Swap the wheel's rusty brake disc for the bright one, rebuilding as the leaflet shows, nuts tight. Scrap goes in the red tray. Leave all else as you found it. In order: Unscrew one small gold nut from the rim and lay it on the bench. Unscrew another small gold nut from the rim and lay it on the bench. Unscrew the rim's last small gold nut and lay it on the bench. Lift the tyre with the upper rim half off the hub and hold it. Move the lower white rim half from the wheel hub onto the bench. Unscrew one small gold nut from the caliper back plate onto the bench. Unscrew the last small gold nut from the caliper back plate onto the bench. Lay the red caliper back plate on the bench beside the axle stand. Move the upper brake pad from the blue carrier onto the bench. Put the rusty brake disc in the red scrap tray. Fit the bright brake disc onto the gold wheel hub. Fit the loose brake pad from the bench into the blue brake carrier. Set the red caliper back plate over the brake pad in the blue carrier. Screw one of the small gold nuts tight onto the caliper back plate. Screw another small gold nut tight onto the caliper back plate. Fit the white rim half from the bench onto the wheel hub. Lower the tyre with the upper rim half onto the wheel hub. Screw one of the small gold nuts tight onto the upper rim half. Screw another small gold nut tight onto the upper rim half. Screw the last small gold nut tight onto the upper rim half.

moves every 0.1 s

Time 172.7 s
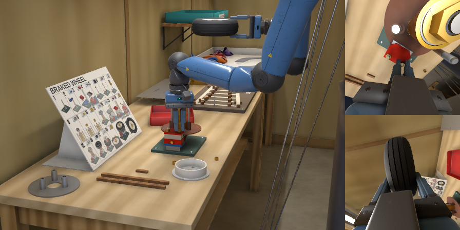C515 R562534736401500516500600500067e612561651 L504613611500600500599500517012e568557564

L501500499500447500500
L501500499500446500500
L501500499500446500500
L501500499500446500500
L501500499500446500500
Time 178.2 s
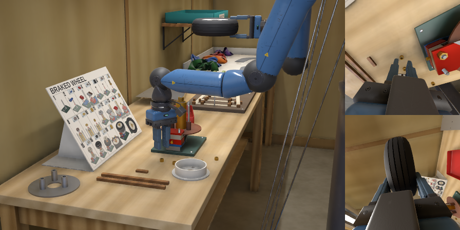C515 R562534736401500516500600500067e612561651 L489622594500600500586500551023e562556561

L502478507500547500500
L503480509500547499500
L503482510500547499500
L503485510500547500500
L503487511500547500500
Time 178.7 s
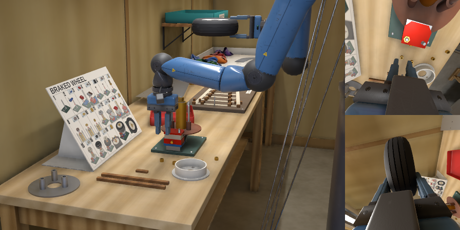C515 R562534736401500516500600500067e612561651 L490611599500600500594500466023e562555563

L503489512500547500500
L504491513500547500500
L505493514500547500500
L504493515501547500500
L504495515501543500500
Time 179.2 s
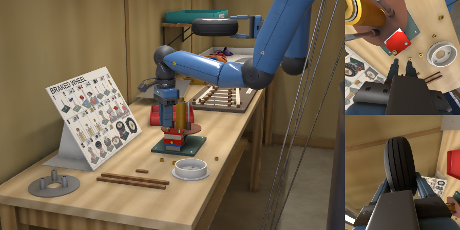C515 R562534736401500516500600500067e612561651 L492607607500600500532500405023e561554566

L504497514500539500500
L504498512500533500500
L503498509500526500500
L503499507500519500500
L502499505500513500500
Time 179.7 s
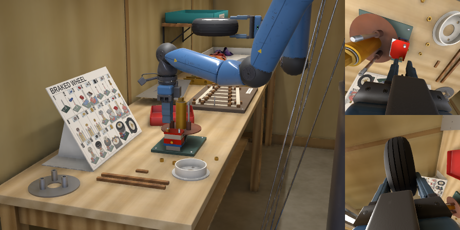C515 R562534736401500516500600500067e612561651 L494606614500600500476500403023e560554568

L501499502501506500500
hold
L500500499500500500500
hold
hold
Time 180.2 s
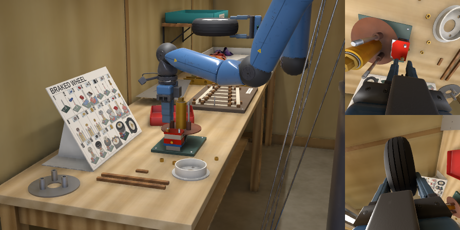C515 R562534736401500516500600500067e612561651 L494606614500600500470500405023e560553569

L501499499
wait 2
L501507499500501500500
L500514499
L500514499
L500511499
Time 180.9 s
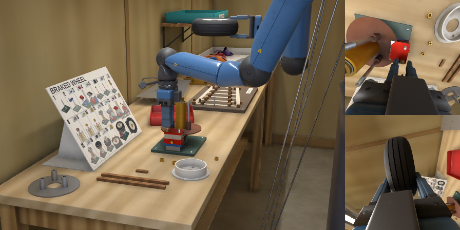C515 R562534736401500516500600500067e612561651 L494610614500600500469500405023e560553569

L501510499
L501508499
L501504500
hold
hold
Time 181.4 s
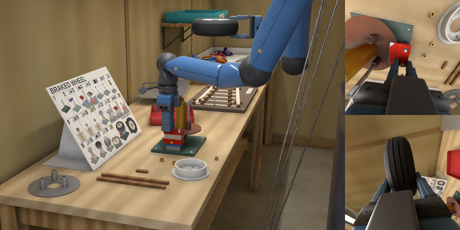C515 R562534736401500516500600500067e612561651 L494614614500600500469500405023e560554569

L500499499500501500477
hold
hold
hold
hold
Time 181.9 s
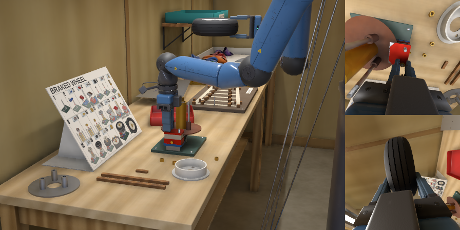C515 R562534736401500516500600500067e612561651 L494614614500600500468500405013e560553569

hold
L501500499501496501500
L501500499501477501500
L501500499500458500500
L501500499500449499500
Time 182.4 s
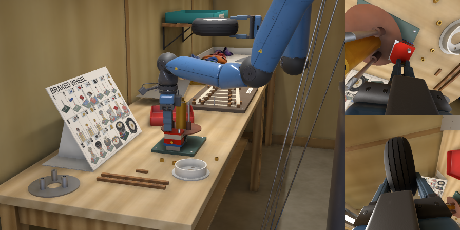C515 R562534736401500516500600500067e612561651 L494614614499600500501500400012e560554568

L501500499500447499500
L501500499500447500500
L501500499500447500500
L501500499500447500500
L501500498500447500500
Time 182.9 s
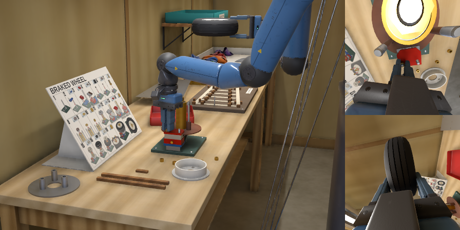C515 R562534736401500516500600500067e612561651 L494614615500600500585500447012e560554569

L501500498500447500500
L501500499500446500500
L501500499500447500500
L501500499501447500500
L501500499501447500500
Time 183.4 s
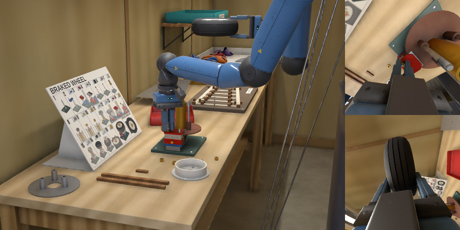C515 R562534736401500516500600500067e612561651 L494614615500600500590500543012e560554568

L501500499500447500500
L501500499500447500500
L501500499501447500500
L501500499501447500500
L501500499500447500500
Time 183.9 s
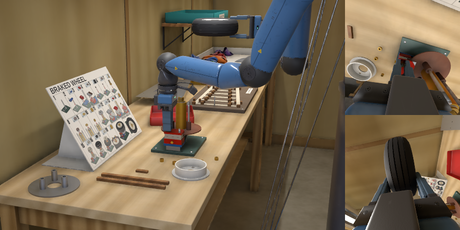C515 R562534736401500516500600500067e612561651 L494614614500600500512500599012e560554568

L501500499500447500500
L501500499501447500500
L501500499501447500500
L501500500500447500500
L501500500500447500500
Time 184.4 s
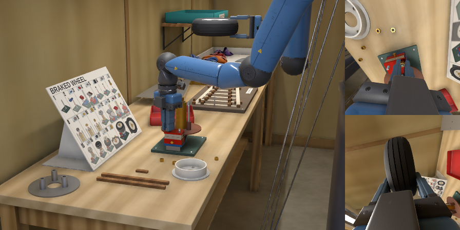C515 R562534736401500516500600500067e612561651 L494614614500600500422500563012e560554569

L501501500501447500500
L501501500501447500500
L501501500500450500500
L501501500500469500500
hold
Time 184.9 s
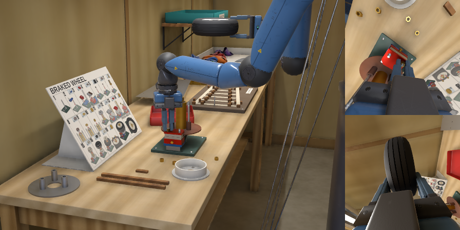C515 R562534736401500516500600500067e612561651 L494614614500600500402500482012e560554569

hold
L501501500500500500500
hold
hold
L501501500501501500510
L501501500501501500506
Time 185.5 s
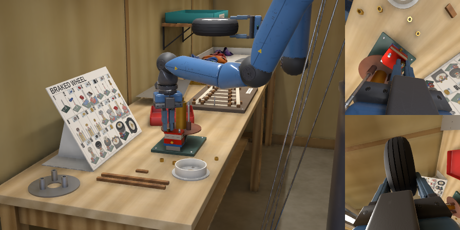C515 R562534735401500516500600500067e612561651 L494614614500600500402500480012e560554569

L501501500500500500500
hold
hold
hold
L500499499500504500500
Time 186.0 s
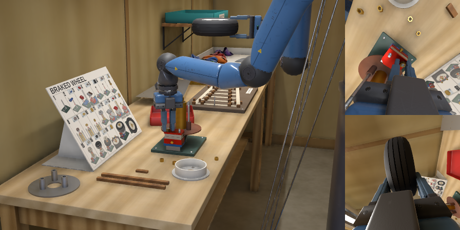C515 R562534736401500516500600500067e612561651 L494614614500600500402500481018e560554569

L500499498500523500500
L500499499501543500500
L500499499501551500500
L500499499500553501500
L501499499500553501500
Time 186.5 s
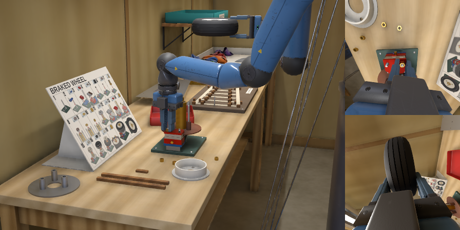C515 R562534736401500516500600500067e612561651 L494614614500600500420500559018e560554568

L501500499500553500500
L500500499500553500500
L500499499500553500500
L501499499500553500500
L501500500500553500500
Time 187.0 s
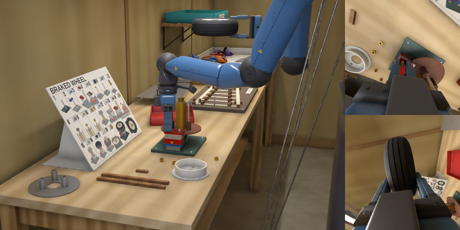C515 R562534736401500516500600500067e612561651 L494614614500600500507500600018e560554568

L500500499500553500500
L500499499500554500500
L501499499500553500500
L501499499500553500500
L500500499500553501500
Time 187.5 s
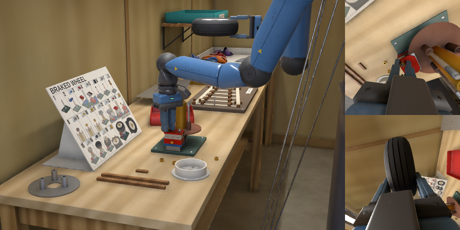C515 R562534736401500516500600500067e612561651 L494614614500600500588500547018e560554568

L500500499500553501500
L501499499500553500500
L501499500500553500500
L500499500500553500500
L500500499500553500500
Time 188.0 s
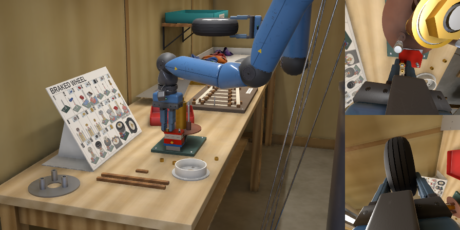C515 R562534736401500516500600500067e612561651 L494614614500600500587500451018e560554568

L501500499500553500500
L501499499500553500500
L501499499500554501500
L500499499500553501500
L500500499500553500500
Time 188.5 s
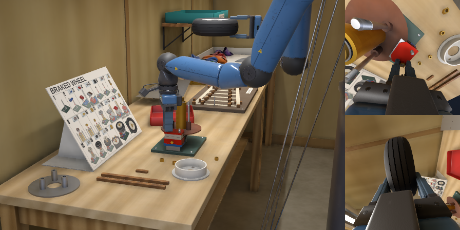C515 R562534736401500516500600500067e612561651 L494614614500600500505500400018e560554568

L500500499500550500500
L501499499500531500500
L501499499500511500500
hold
L500500499500499500482
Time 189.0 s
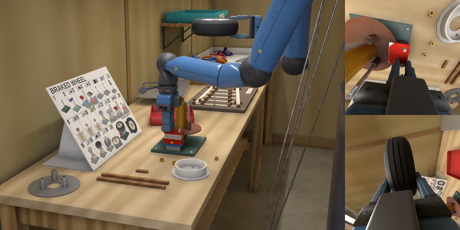C515 R562534736401500516500600500067e612561651 L494614614500600500467500405018e560554568

hold
hold
hold
L501499499500497500500
L501499499500478500500
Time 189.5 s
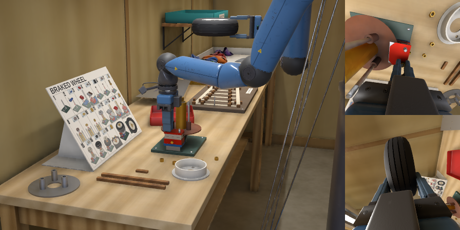C515 R562535736401500516500600500067e612561651 L494614614500600500474500403012e560554569

L501499499501458500500
L500499499501449500500
L500499499500447500500
L500499499500447500500
L500499499500447500500
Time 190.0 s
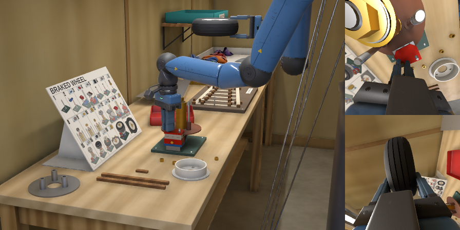C515 R562534736401500516500600500067e612561651 L494614614500600500565500424012e560554568

L500499499500447500500
L501499499500447500500
L501499499500446500500
L501499499500447500500
L501499499500447500500
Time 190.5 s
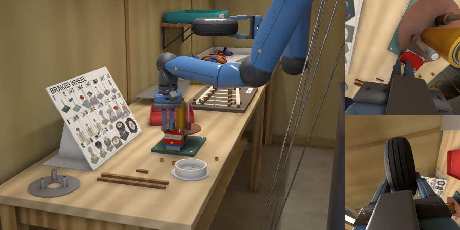C515 R562534736401500516500600500067e612561651 L494614614500600500599500514012e560554568

L501499499500447500500
L501499499500447500500
L501499499500447500500
L501500499500447500500
L501500499500447500500
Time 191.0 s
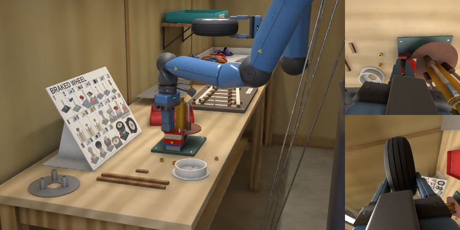C515 R562534736401500516500600500067e612561651 L494614614500600500541500591012e560554568

L501500499500447500500
L501500499500446500500
L501500499500446500500
L501500499500447500500
L501500499500447500500
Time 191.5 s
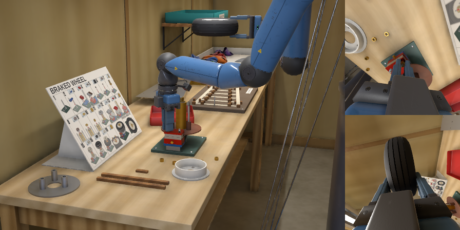C515 R562534736401500516500600500067e612561651 L494614614500600500445500583012e560554569

L501500499500447500500
L501500499500447500500
L501500499500447500500
L501500499500447500500
L501500499500450500500
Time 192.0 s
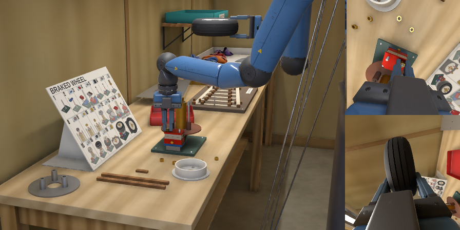C515 R562534736401500516500600500067e612561651 L494614614500600500400500499012e560554569

L501500499500469500500
L501500499500489500500
hold
hold
L501500499500500500510
L501500499500500500506
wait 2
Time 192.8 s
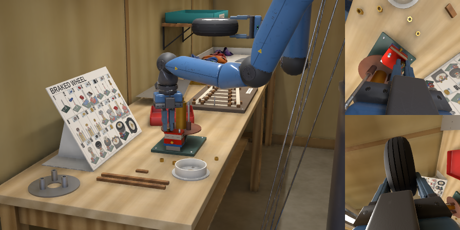C515 R562534736401500516500600500067e612561651 L494614614500600500402500480016e560554568

hold
hold
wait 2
L500498499500504500500
L500498499500523500500
L500499499501542500500
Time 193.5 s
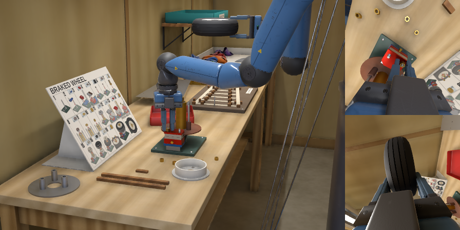C515 R562534736401500516500600500067e612561651 L494614614500600500400500495018e560554569

L500500499501551500500
L500500499500553500500
L501499499500553500500
L501499499500553500500
L501499499500553500500
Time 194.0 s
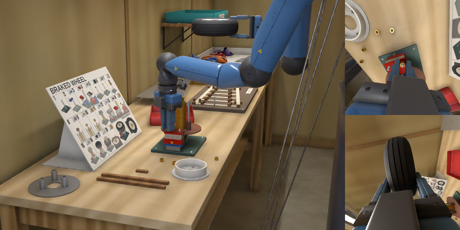C515 R562534736401500516500600500067e612561651 L494614614500600500441500581018e560554568

L500499500500553500500
L500500500500553500500
L501500499500553500500
L501499499500553500500
L500499499500554500500
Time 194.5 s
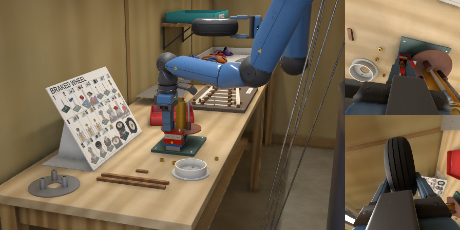C515 R562534736401500516500600500067e612561651 L494614614500600500536500593018e560554569

L500499499500553500500
L500500499500553500500
L501500499500553500500
L501499499500553500500
L501499499501553500500
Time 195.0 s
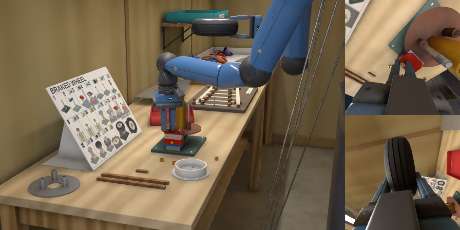C515 R562534736401500516500600500067e612561651 L494614614500600500598500519018e560554569

L500499499501553500500
L500500499500553501500
L500500499500553501500
L501499499500553500500
L501499499500553500500
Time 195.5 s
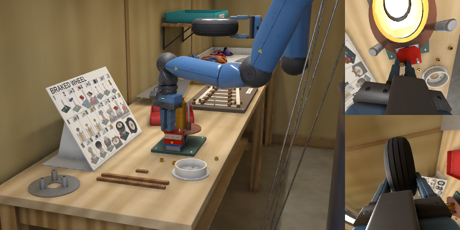C515 R562534736401500516500600500067e612561651 L494614614500600500569500427018e560554568

L501499500500554500500
L501500500500554500500
L500500499500553500500
L500499499500549500500
L500499499500531500500
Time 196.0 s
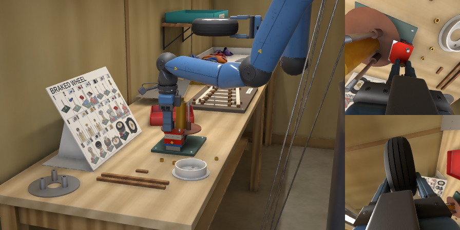C515 R562534736401500516500600500067e612561651 L494614614500600500477500403018e560554569

hold
hold
L501499499500500500482
hold
hold
hold
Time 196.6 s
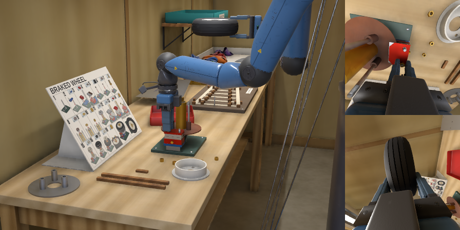C515 R562534736401500516500600500067e612561651 L494614614500600500467500405013e560554569

hold
hold
L500500499501496501500
L500500499501477501500
L500500499500458500500
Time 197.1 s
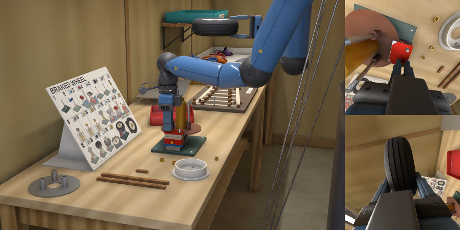C515 R562534736401500516500600500067e612561651 L494614614500600500491500400012e560554568

L500500499500449500500
L500500499500447500500
L500500499500447500500
L500500499500447500500
L500500498500447500500
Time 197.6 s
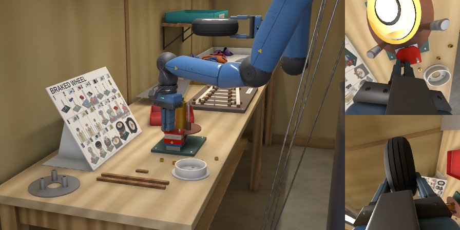C515 R562534736401500516500600500067e612561651 L494614614500600500579500438012e560554569

L500500498500447500500
L500500498500446500500
L500500498500446500500
L500500498500447500500
L501500498500447500500
